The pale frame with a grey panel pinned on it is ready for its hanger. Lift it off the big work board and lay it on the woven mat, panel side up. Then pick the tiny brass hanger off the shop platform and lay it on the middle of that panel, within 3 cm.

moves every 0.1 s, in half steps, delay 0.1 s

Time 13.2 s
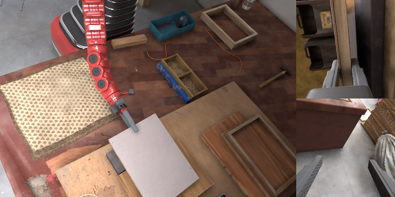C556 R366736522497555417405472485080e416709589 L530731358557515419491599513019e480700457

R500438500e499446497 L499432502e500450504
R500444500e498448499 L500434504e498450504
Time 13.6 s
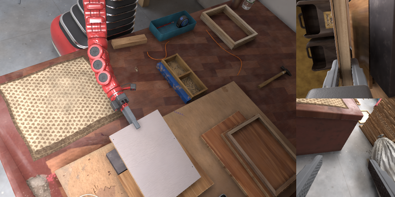C556 R366726522497555417405472485080e416699589 L530721357557517419490598514019e480691457

R501444503e500446500 L498438506e497448503
R501446503e500446500 L498438504e499448502
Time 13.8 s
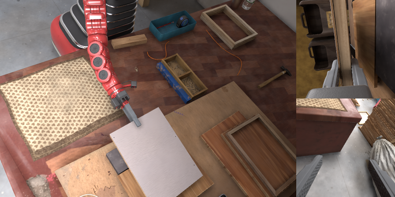C556 R366721522497555417405472485080e415695589 L531717357557517420490598514019e480686457

R501446503e500448500 L498438504e497448501
R499456502e501452503 L502446505e499448497
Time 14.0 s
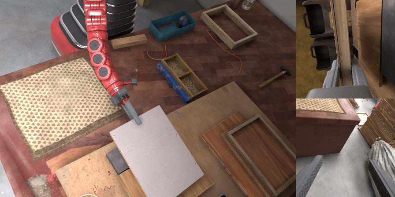C556 R366717522497555417405472485080e416690589 L530712357557517420490598514019e480682457

R499468502e501462503 L498460504e498458495
hold
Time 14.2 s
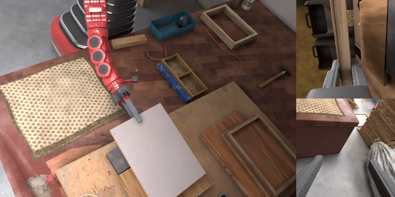C556 R366712522497555417405472485080e416684589 L530708357557517420490598514019e480675457

hold
hold
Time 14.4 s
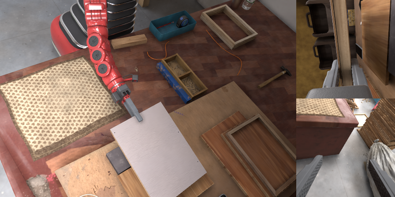C556 R366712522497555417405472485080e416683589 L530707357557517419490598514019e480674456

hold
hold
hold
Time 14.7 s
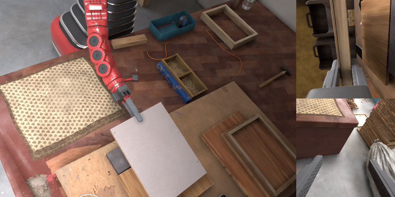C556 R366712522497555417405472485080e416683589 L530707357557517419490598514019e480674456

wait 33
L487492514
L471494527496502498500
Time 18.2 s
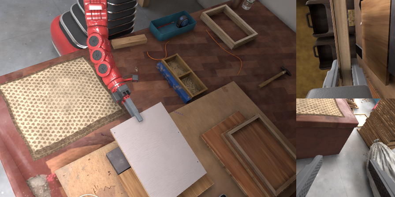C556 R366712522497555417405472485080e416683589 L530707357557517419490598514019e480674456

L443500547496504498500
L421506569
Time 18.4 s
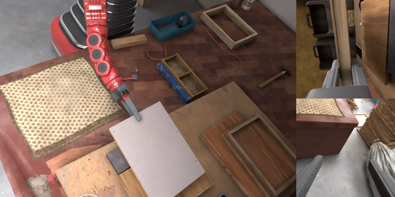C556 R366712522497555417405472485080e416683589 L527707359556517419490598514019e478678462

L405506581496504498500
L397508589497504497500
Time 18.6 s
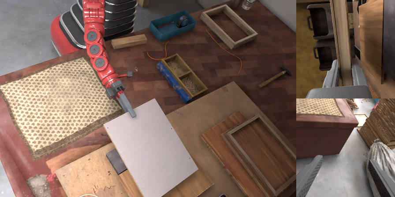C556 R366712522497555417405472485080e416683589 L522708363555518418490598515019e476680466

L394510592497506497500
R502498501 L394510592497506497500
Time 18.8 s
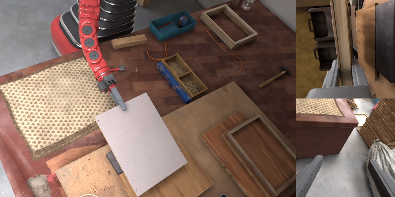C556 R366712523497555417405472485080e416683589 L513709370554518418490598515020e469684475

L393510589
L393510589497504497500e436522595
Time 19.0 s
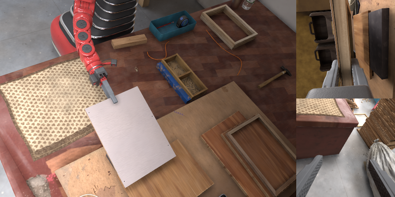C556 R366712522497555417405472485080e416683589 L502710380552518416490598515020e460688488

L391510588496506498500e441516594
L389512588496508498500e448514593
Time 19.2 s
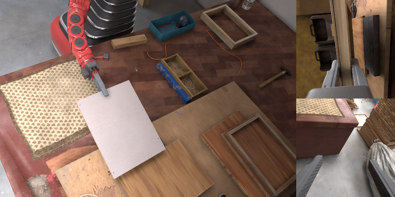C556 R366712522497555417405472485080e416683589 L492711388551518416491598515020e454690496

L389510588e453510591
L391512588495506496500e460510585
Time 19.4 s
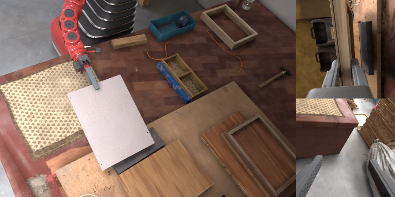C556 R366712522497555417405472485080e416683589 L483713395550518415491598515020e449690504

L389512588497508497500
L390510586494508498500
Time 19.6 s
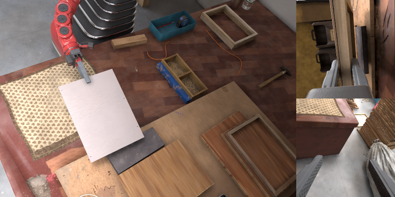C556 R366712522497555417405472485080e416683589 L476714401549518415491598516021e447690508

L390516586496508498500
L392524585496506498500
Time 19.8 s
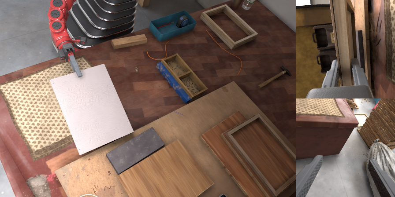C556 R366712522497555417405472485080e416683589 L467715408547518414492598516021e444690515

L397538580496506498500
L401554575496506498500
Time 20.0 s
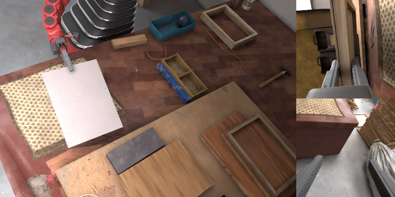C556 R366712522497555417405472485080e416683589 L457717416546517413492598515021e441690521

L407568571496508498500
L415576568
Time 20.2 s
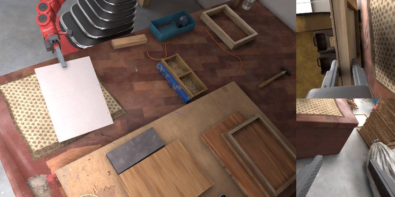C556 R366712523497555417405472485080e416683589 L447723424545517412493599515022e438692524

L429574555497506501500
L445570542
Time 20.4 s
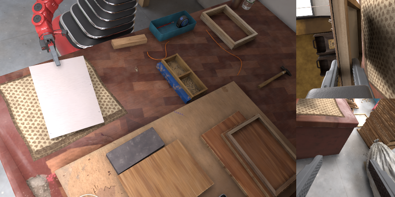C556 R366712523497555417405472485080e416683589 L441729429544516412493599515022e437693524

L466562525
L486552513502502501500
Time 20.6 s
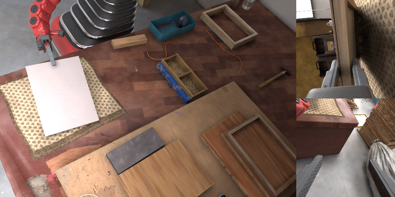C556 R366712523497555417405472485080e416683589 L436735433543515411494599514021e433693522

L497536503
L502528501502500501500
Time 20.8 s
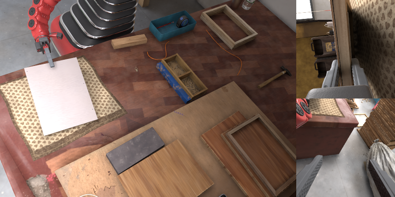C556 R366712523497555417405472485080e416683589 L434740434542516411493599514020e430693518

L501516498501500503500
L502512501505500504510
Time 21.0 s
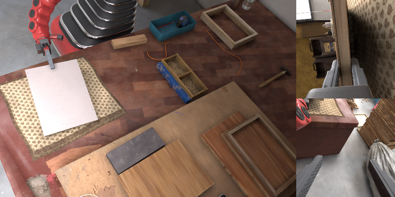C556 R366712523497555417405472485080e416683589 L434743434542516411493599515019e429693516

L502508501509500504503
L502508501513500505518
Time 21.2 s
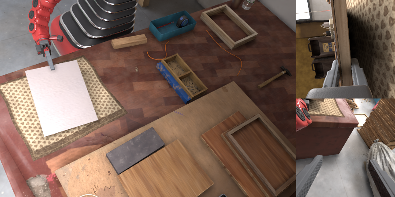C556 R366712523497555417405472485080e416683589 L434744434542518411492598516023e429693516

L503508499518500508500
L501512498525500513519e515492532
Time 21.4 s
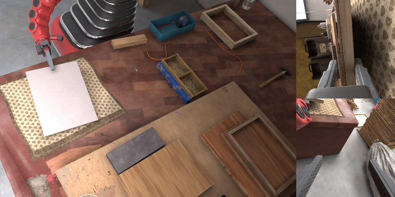C556 R366712523497555417405472485080e416683589 L434745434542522412491598520029e430693517

L502516501531502515500e509484534
L501518503536502517507e500476530
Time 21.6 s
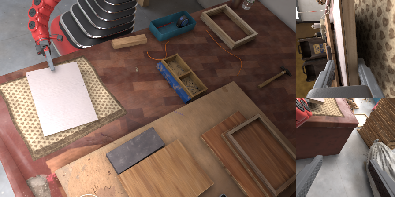C556 R366712522497555417405472485080e416683589 L434747434541529414488596526046e431693519

L500518506538502518500e494472525
L496518509539500521500
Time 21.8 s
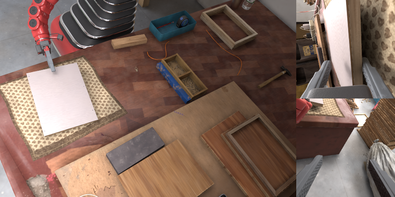C556 R366712522497555417405472485080e416683589 L434749434539540417483592537053e432691522

L493516517538500518500
L492508518534500517500
